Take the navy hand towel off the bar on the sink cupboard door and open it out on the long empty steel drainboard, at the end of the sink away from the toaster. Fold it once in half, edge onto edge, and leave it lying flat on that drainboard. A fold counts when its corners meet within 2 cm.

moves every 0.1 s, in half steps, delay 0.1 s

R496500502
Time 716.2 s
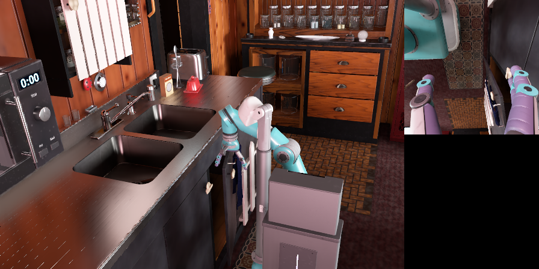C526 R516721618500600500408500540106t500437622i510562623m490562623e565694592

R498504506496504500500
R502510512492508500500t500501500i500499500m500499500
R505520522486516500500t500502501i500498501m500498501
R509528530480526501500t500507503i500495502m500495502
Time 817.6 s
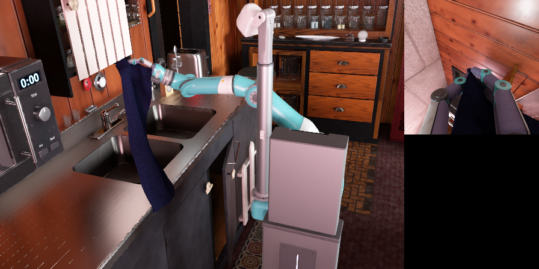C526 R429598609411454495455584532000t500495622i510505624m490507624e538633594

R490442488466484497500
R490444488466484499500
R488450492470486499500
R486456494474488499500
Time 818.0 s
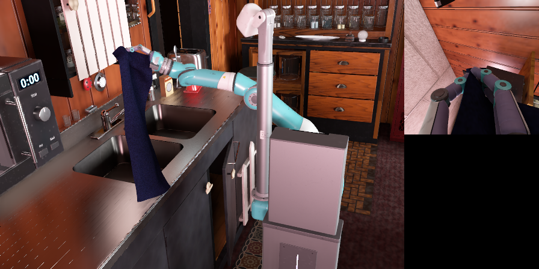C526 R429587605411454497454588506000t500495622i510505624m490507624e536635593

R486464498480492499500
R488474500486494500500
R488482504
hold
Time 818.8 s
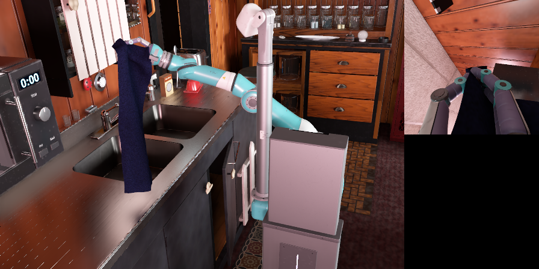C526 R430583604411454498454589495000t500495622i510505624m490507624e534637592

R484492506
R482492506
hold
hold
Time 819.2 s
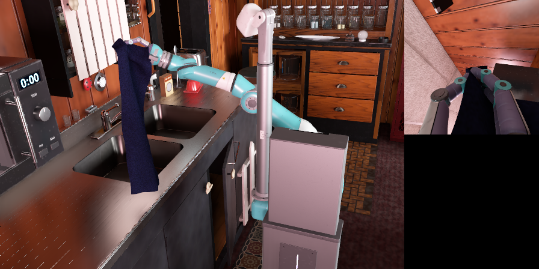C526 R429583604411454497454589495000t500495622i510505624m490507624e534638593

hold
hold
hold
hold
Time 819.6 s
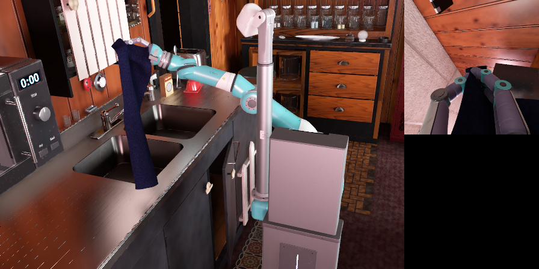C526 R429583604411454498454589495000t500495622i510505624m490507624e534638593

hold
hold
hold
hold
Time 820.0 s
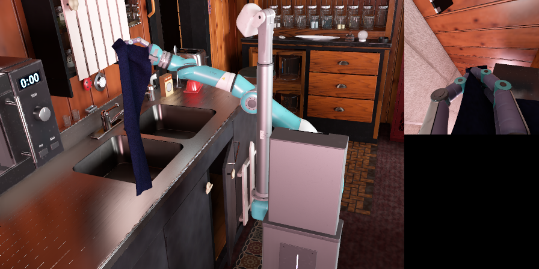C526 R429583604411454498454589495000t500495622i510505624m490507624e534638593

hold
hold
hold
hold
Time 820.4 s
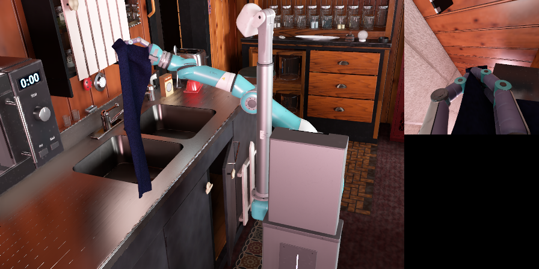C526 R429583604411454498454589495000t500495622i510505624m490507624e534638593

hold
hold
hold
hold
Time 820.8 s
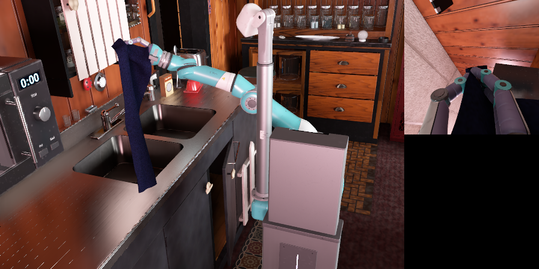C526 R429583604411454498454589495000t500495622i510505624m490507624e534638593

hold
hold
hold
hold
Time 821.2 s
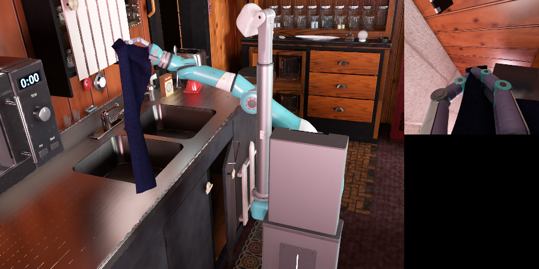C526 R429583604411454498454589495000t500495622i510505624m490507624e534638593

hold
hold
hold
hold
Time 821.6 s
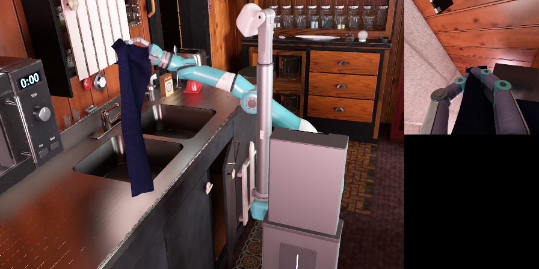C526 R429583604411454498454589495000t500495622i510505624m490507624e534638593

hold
hold
hold
hold
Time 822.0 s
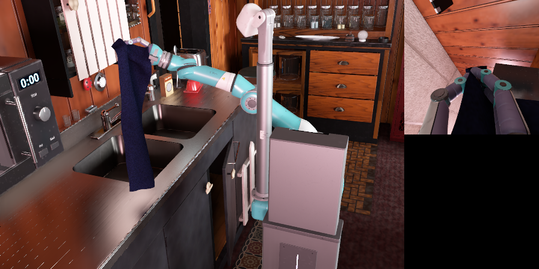C526 R429583604411454498454589495000t500495622i510505624m490507624e534638593

hold
hold
hold
hold
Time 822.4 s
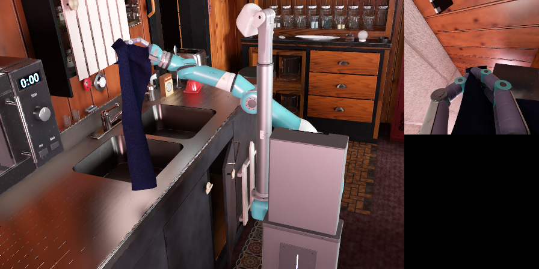C526 R429583604411454498454589495000t500495622i510505624m490507624e534638593

hold
hold
hold
hold
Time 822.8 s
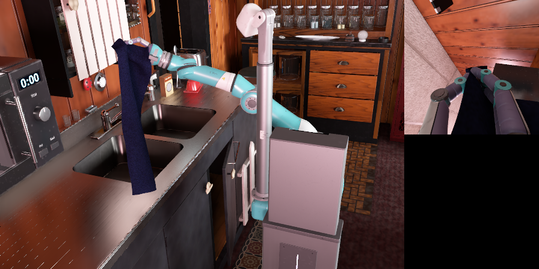C526 R429583604411454498454589495000t500495622i510505624m490507624e534638593

hold
hold
hold
hold
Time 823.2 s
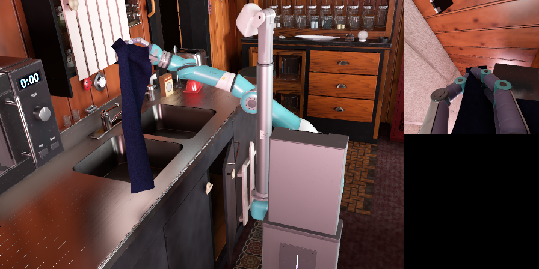C526 R429583604411454498454589495000t500495622i510505624m490507624e534638593

hold
hold
hold
hold
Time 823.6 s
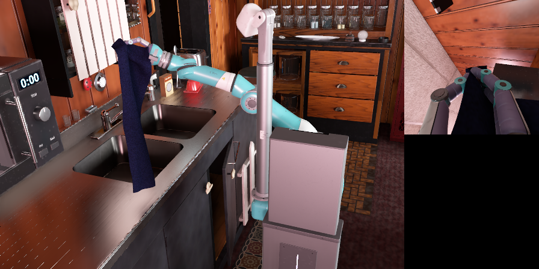C526 R429583604411454498454589495000t500495622i510505624m490507624e534638593

hold
hold
hold
hold
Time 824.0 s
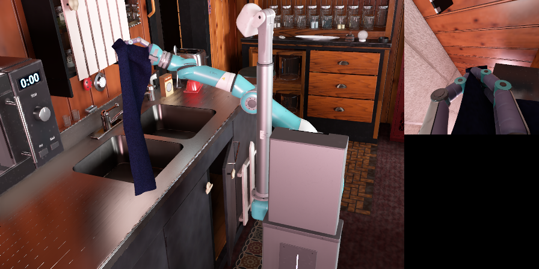C526 R429583604411454498454589495000t500495622i510505624m490507624e534638593

hold
hold
hold
hold
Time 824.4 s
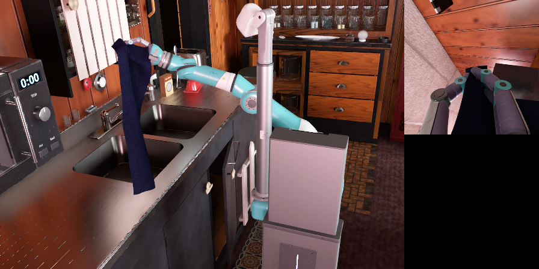C526 R429583604411454498454589495000t500495622i510505624m490507624e534638593

hold
hold
hold
hold
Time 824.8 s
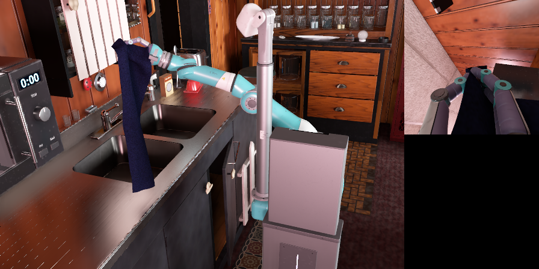C526 R429583604411454498454589495000t500495622i510505624m490507624e534638593

hold
hold
hold
hold
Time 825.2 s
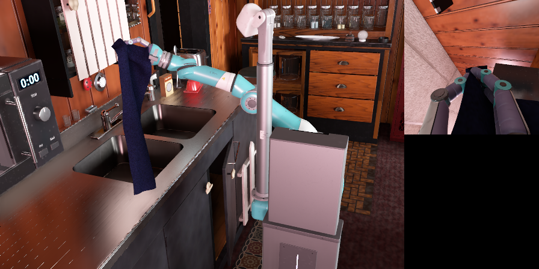C526 R429583604411454498454589495000t500495622i510505624m490507624e534638593

hold
hold
hold
R484492504502500500500
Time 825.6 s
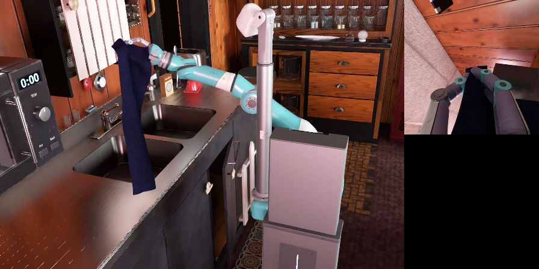C526 R429583604411454498454589495000t500495622i510505624m490507624e534638593

R484492502506502500500
R484492500510506500500
R484492500516508500500
R484492498520510501500
